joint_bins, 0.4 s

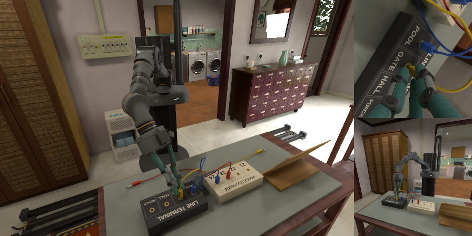R joints -12 29 53 76 41 43 -73, 795 -3 86, 51 34 -79, -17 94 30, 14. Torso joints 595. Base. Camera 1175 -50 521, -89 13 -44, 17 98 -4

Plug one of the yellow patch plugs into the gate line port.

128 128 136 125 134 124 122 1 128 128 128 128
